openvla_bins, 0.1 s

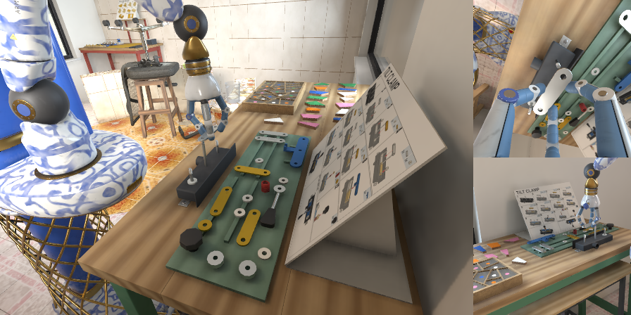R -71 -70 655, 12 87 47, 92 8 -38, 40, tips 0 -20 147, 26 17 145, -27 17 145. Base. Camera 1246, -6 -85 -52

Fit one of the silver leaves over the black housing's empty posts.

128 130 129 128 128 128 43 128 128 128 128 128 128 128 128 128 128 128 128
